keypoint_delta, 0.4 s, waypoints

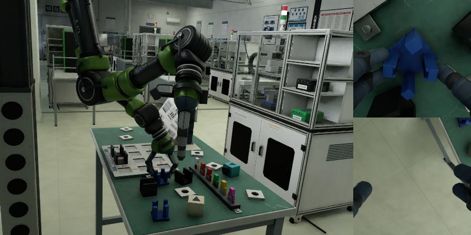R 31 227 653, 0 100 0, 9 0 100, 90, tips 0 -54 146, 12 53 147, -12 53 147. L -27 495 1070, 0 100 0, 97 0 -23, 48, tips 0 32 145, 12 -33 147, -12 -32 147. Base. Camera 530, 2 24 97, 100 -7 0

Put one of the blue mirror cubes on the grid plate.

R500500500499500496500500505t500500500i500500500m500500500 L501460527488500520514501478t500494499i500507499m500504499 B500500500
